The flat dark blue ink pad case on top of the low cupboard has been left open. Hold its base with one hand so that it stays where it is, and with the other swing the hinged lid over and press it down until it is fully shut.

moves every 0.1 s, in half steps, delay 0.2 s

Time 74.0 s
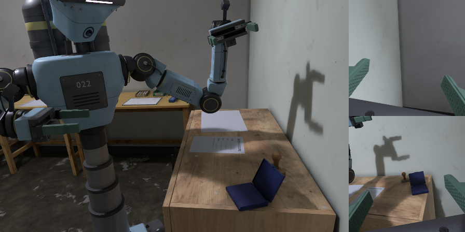C519 R442548389599507515515496401110e325583394 L545506436502507400403525500110e534575507

hold
R500502500
R500508500e500508500 L500498500e504498501
R500514500e500514500 Le509498504
R500520500e499522498 Le514500504
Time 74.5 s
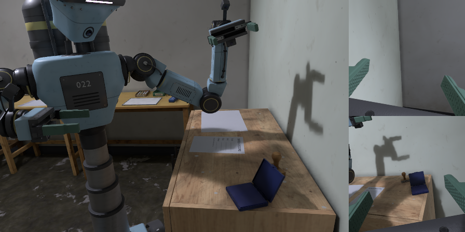C519 R442548389599507515515496401110e325583395 L545506436502507400403525500110e534575507

R500526500e499528498 Le516500504
R500532500e500534500 Le516500506
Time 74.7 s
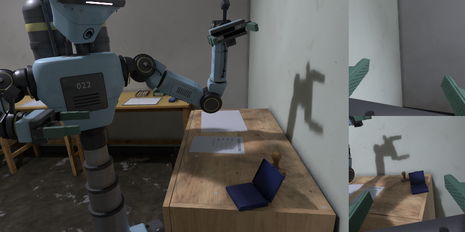C519 R442549389599507515515496401110e325585395 L545506436502507400403525500110e535575507

R500536500e500536500 Le517498510
R500538500e500540500 Le518498512
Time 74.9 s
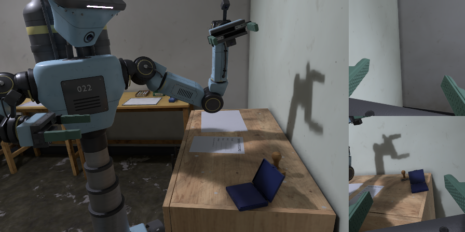C519 R442552389599507515515496401110e325588394 L545506436502507400403525500110e536575507

R500540500e500542500 L502500499e516498512
R500540500e500542500 Le514496513
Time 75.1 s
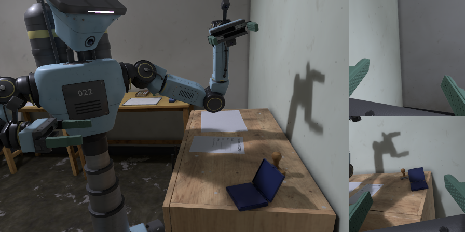C519 R442556389599507515515496401110e325592395 L545506436502507400403525500110e538575508

R500540500e500540500 Le512496513
R500538500e499538498 L500500500e510496514
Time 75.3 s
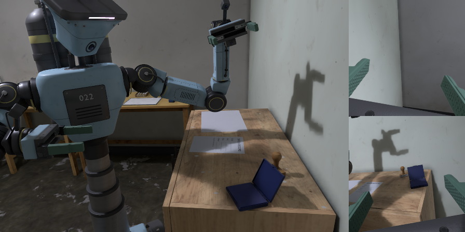C519 R442561389599507515515496401110e325596395 L545506436502507400403525500110e540575510

R500534500e499534498 Le508496514
R500530500e500530500 Le506496515
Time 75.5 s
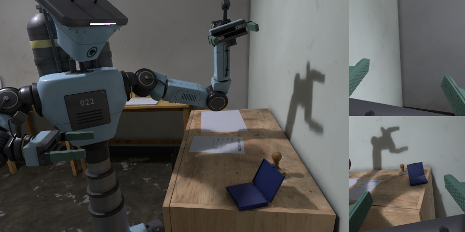C519 R442565389599507515515496401110e325600395 L545506436502507400403525500110e541575511

R500522500e500522500 L500500500e503498512
R500518500e500518500 L500502500e502500508
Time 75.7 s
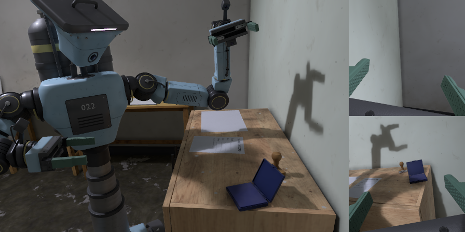C519 R442568389599507515515496401110e325604394 L545506436502507400403525500110e542574513

R500510500
R500504500
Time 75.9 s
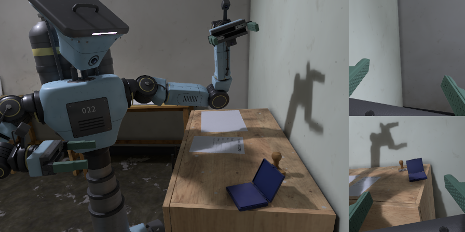C519 R442571389599507515515496401110e325607394 L545506436502507400403525500110e543574514

hold
hold
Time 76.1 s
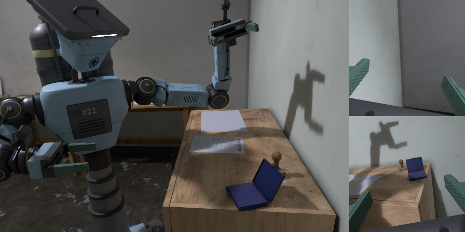C519 R442573389599507515515496401110e325608394 L545506436502507400403525500110e543574515

R519506501499500504491 L508520491509496504482
R542510503500500508482 L514542484519492507463
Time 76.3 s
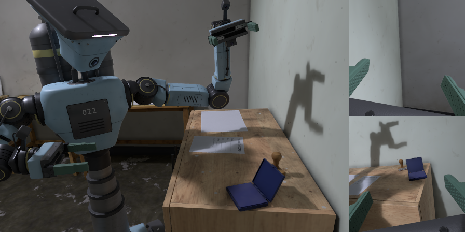C519 R442573389599507515515496401110e325608394 L545506436502507400403525500110e543574515

R565516502499500511500 L521564473524488510500
R580520502499500513490 L526580468529486513468
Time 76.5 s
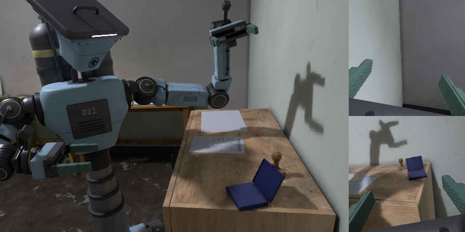C519 R445573389599509515515496401096e327608394 L546509434504511401403523499094e543573515

R593526505499500513500 L529592463530486512500
R599528505499500513491 L531598462529486513477
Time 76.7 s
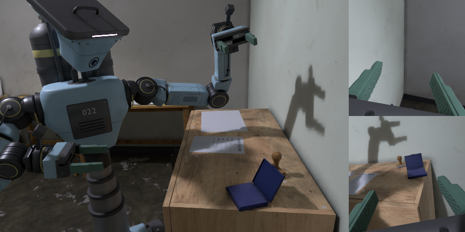C519 R452575389598513515516496401085e333608391 L548516431508521402402519497066e543573516

R601532505498500515500 L531602462529486513500
R599534505498500515491 L529602465530486512477
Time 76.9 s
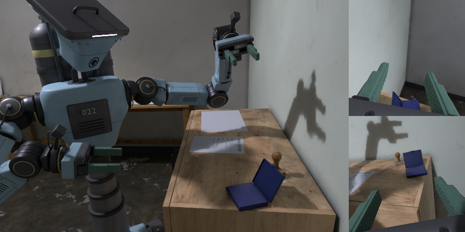C519 R463578390597517515516497401075e343609388 L551526427511532406401515493049e543573518

R599536505499500513500 L528600467530486512500
R599538503499502513491 L528602467530486512478
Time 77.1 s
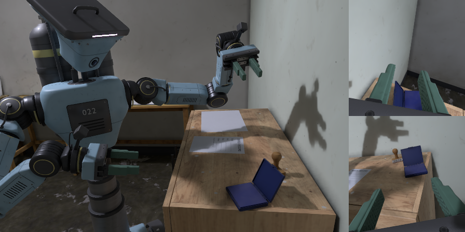C519 R474581390596523516517497401066e354608387 L555537423514542411401511490029e542573518

R599540503499502513500 L526600468529486513500
R597542504499500513500 L527600470529486513500
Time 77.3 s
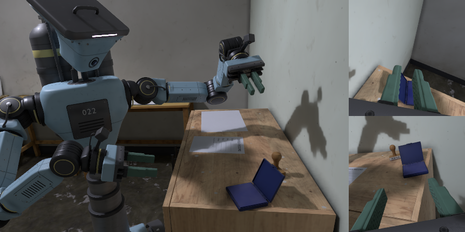C519 R484585391595527516517498401057e364607387 L558548419517553417401508485012e542570520

R597544504498500513500 L524602468529486513500
R596546502498500515500 L522604469530486512500
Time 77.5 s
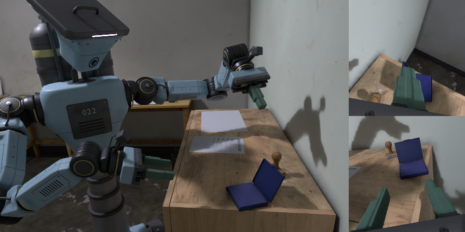C519 R495590392593532515517499401055e374606387 L561559416518562424402505481000e543567519

R590546503500500515500 L520596474530486512500
R580544502499500513500 L518586476530488510500
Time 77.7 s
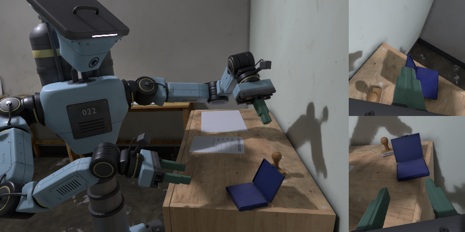C519 R505594392592537515517499401055e383603389 L564570412519571432403503476000e544570513

R563536501499502511500 L513570482526488509500
R546526500498502509500 L509552489521490509500
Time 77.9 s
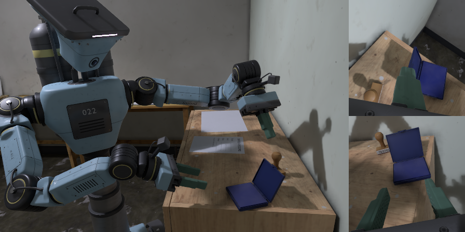C519 R515599393589542516518500402055e392600391 L566580410518579442404501471000e544574506

R523516502 L505526496512494505500
R508506500501500502500 L501508498504498501500
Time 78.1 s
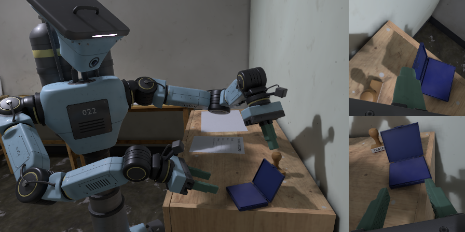C519 R521603393588545515517500401055e399597394 L567587408518585450405500467000e544577500

hold
hold
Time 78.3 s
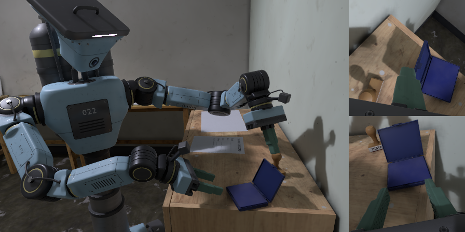C519 R523604393587547515517500401055e402595395 L568589407517587453406500466000e543578497

hold
R500500500e494486485
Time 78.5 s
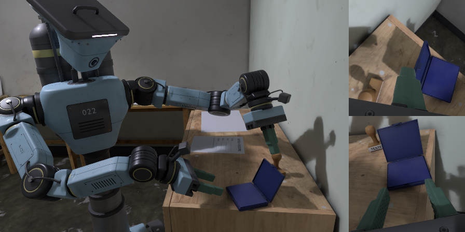C519 R523604393587547515517500402055e403595396 L568589407517587453406500466000e543578497

Re490468472
Re489458468
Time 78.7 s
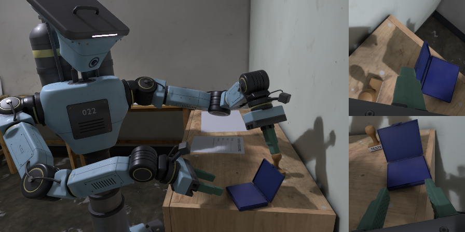C519 R523604393587547515517500401055e403595396 L568589407517587453406500466000e543578497

R498500501e491454469
Re492452473
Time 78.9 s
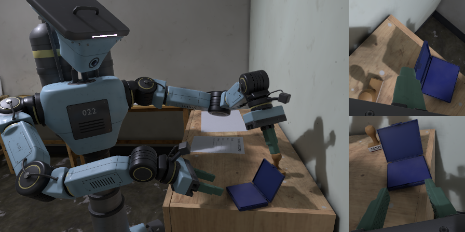C519 R523604393587547515517500401055e402592393 L568589407517587453406500466000e543578497

Re493452477
R504504501e500456485 L502502499
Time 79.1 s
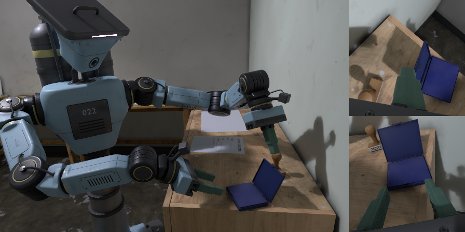C519 R523604393587547515517500401055e401587389 L568589407517587453406500466000e543578497

R524524506501498498500e522484510 L510516499
R546540510502498493500e544514537 L515532496
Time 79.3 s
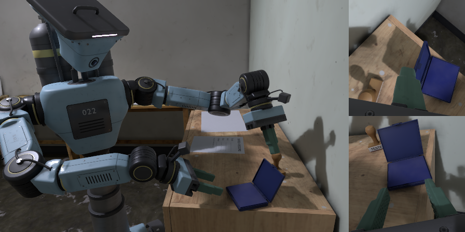C519 R523604393587547515517500401055e400582387 L568589407517587453406500466000e543578497

R555540511e553524554 L516544489
R550528509 L512544482
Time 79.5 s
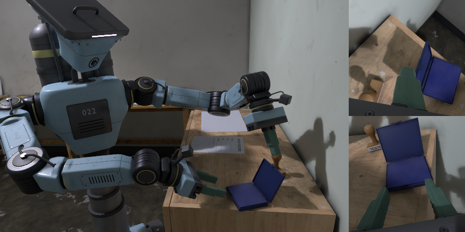C519 R526607393588545516518500402055e402579387 L569591407517587453406501466000e543578497

R531524506 L507536481
R516526504 L506528484500498500500
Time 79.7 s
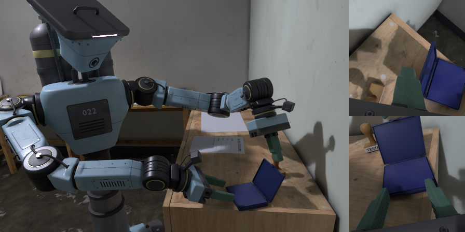C519 R532611394588544516518500402055e408582393 L570596405517587453406500466000e543580497

R506524500 L501518487
R502522499 L498508494
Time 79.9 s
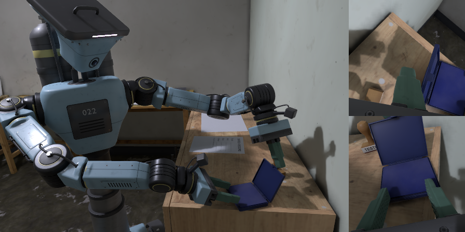C519 R535614395588544516518500402055e412583398 L571600404517587453406500466000e542581495

R498524499 L498504499
hold
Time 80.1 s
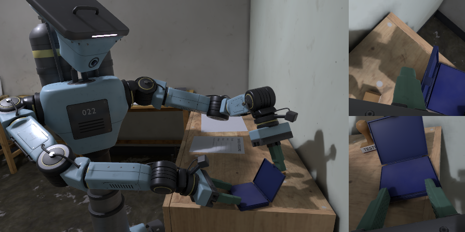C519 R536614395589543516518500402055e413584400 L571601402517587453406500465000e542582494

hold
hold
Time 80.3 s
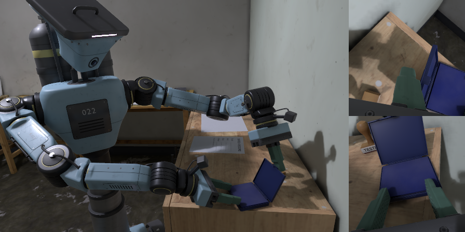C519 R536614395589542516518500402055e413585400 L571601402518587453406500465000e542582494

hold
R499524496
L505502496
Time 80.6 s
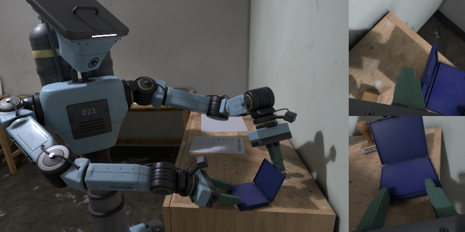C519 R536614395590541516518500402055e413585400 L571601402518587453406500465000e542582494

hold
hold
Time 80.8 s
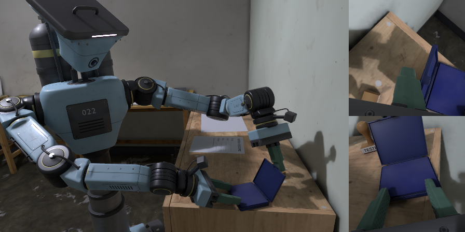C519 R536614395590541516518500402055e413585400 L571601402518587453406500465000e542582494

hold
L491496496499500504500
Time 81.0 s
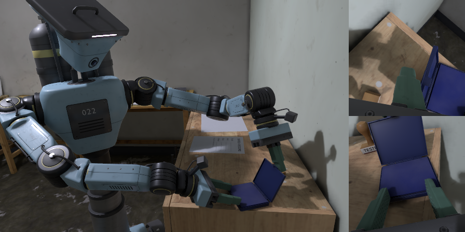C519 R536614395590541516518500402055e413585400 L571601402518587453406500465000e542582494

L477490494500498506500
L458486491499496511500
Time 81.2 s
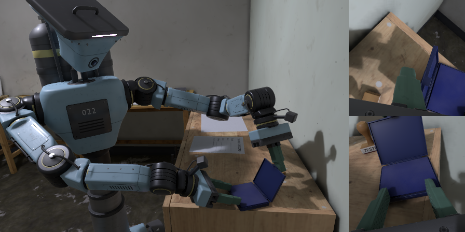C519 R536614395590541516518500402055e413585400 L571601402517587453406500465000e542582494

L442486487498494515500
L434488486496494516500
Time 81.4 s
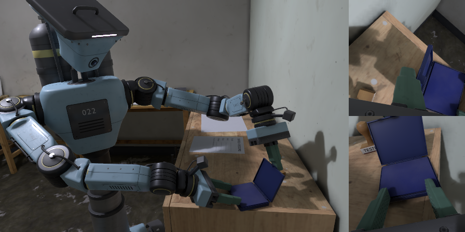C519 R536614395590541516518500402055e413585400 L567599402515587453407497464000e542582493

L434492486496494516500
L434504488498494515500
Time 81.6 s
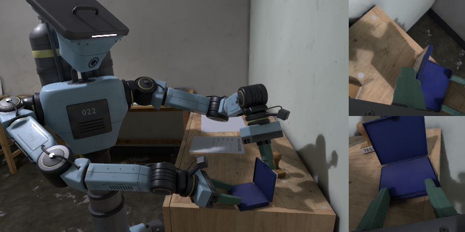C519 R536614395590541516518500402055e413585400 L560598400511587452408491462000e542583493

R498522499 L436516487499494517500
R498514499 L440532486499494517500
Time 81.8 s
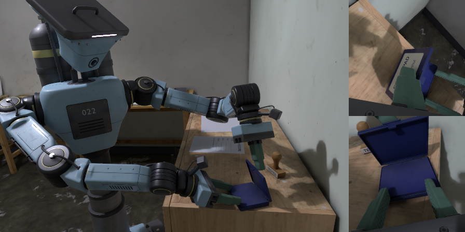C519 R536614395590541516518500402055e413585400 L553597399508587451409486460000e541584492

R495504497 L449542488498494515500
R476500494 L458546491498496509500e488532503
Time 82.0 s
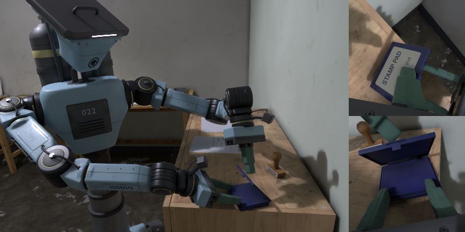C519 R536614395590541516518500402055e413585400 L546599398504587451411480458000e541585491

R458500491 L470546496
R465498493 L479546498
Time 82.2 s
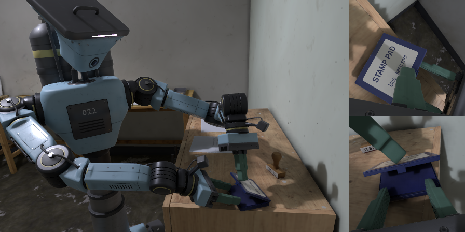C519 R535614395589543516518500402055e413585399 L541604396501587450413476457000e540588491

L487546498
L494544500
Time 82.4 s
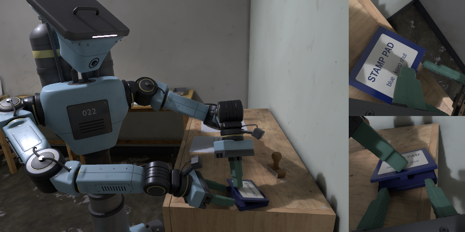C519 R530614394589544516517500402055e408585394 L538609396501587450413476456000e539591491

L498540501
L499550502
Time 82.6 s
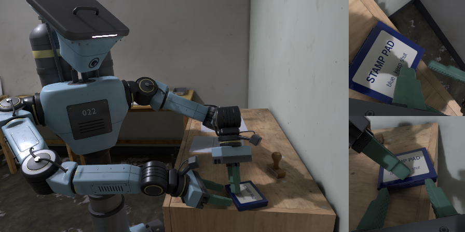C519 R529614394589544516518500402055e406584393 L537613396501586449413475456000e538593492

L499560502
L499562502
